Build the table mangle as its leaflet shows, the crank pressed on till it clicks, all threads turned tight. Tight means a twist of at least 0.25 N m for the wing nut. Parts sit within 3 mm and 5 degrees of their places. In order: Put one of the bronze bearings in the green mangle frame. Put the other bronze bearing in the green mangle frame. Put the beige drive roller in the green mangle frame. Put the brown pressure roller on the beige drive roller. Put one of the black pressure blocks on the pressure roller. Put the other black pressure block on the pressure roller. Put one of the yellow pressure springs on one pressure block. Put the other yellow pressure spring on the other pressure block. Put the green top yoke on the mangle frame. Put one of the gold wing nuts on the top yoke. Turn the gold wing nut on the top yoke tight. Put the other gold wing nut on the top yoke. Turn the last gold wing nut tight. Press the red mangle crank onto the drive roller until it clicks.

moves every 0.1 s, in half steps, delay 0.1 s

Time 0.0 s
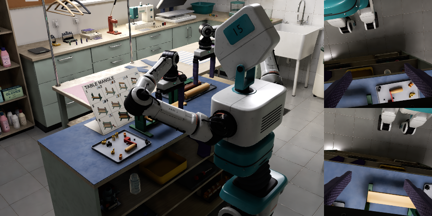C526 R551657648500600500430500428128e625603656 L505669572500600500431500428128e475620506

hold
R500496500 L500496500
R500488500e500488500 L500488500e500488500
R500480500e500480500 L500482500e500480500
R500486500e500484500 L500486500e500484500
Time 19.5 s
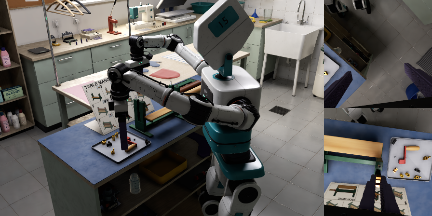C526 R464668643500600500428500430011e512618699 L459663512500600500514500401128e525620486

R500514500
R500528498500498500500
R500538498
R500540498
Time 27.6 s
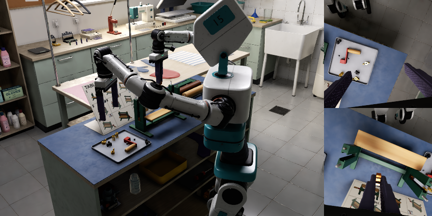C526 R494669677500600500446499416011e553618715 L436663573500600500470500404128e487620519

B500500441
B500500450
L500500498 B500500461
B500500474
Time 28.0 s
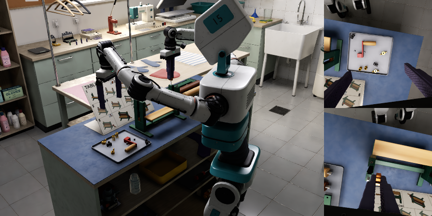C526 R509669691500600500432499426011e576618718 L434663598500600500455500411128e475620538

R498500498 L500500496 B500500487
hold
hold
hold
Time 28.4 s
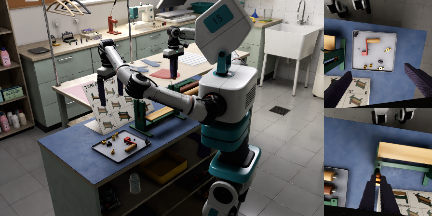C526 R513669693500600500430500429011e582618719 L435663603500600500451500413128e472620543

hold
R500502500
R502512500
R504526502
R504536502
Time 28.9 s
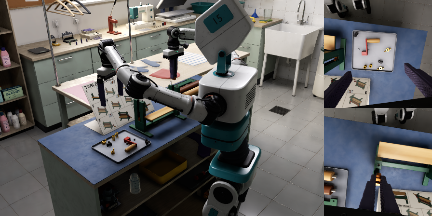C526 R513670693500600500430500429011e582618719 L435663603500600500452500413128e472621543

R502540502
R500532500
R500522500
R500516500
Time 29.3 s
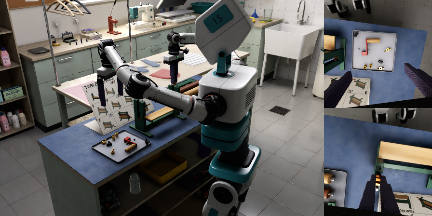C526 R513677694500600500430500429011e582621721 L435663603500600500452500413128e472621543

R500514500
R500514500
R500514500
hold
